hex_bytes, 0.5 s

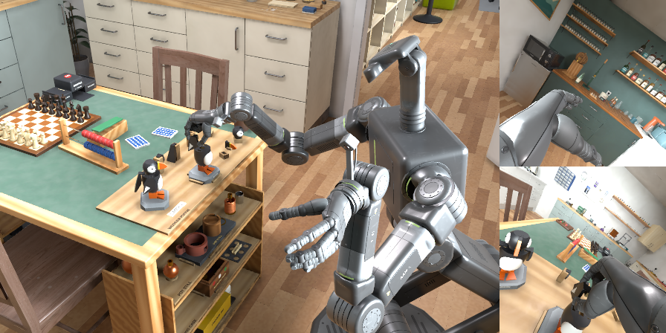R -175 831 1484, -32 94 11, -84 -34 43, 16, tips 15 25 124, 15 67 125, 7 45 63, -10 42 56, -22 42 51. L 65 567 689, -95 22 -22, -19 13 97, 96, tips 15 12 123, 21 -106 124, 4 -106 125, -13 -107 122, -28 -104 102. Base. Camera 1295, 1 53 85, 100 -1 0

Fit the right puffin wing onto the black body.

80573491C810816810FE28008008008008008008008008008008008008008008008038067FD800800800000800800800800800800800800800800800800800800800800800800
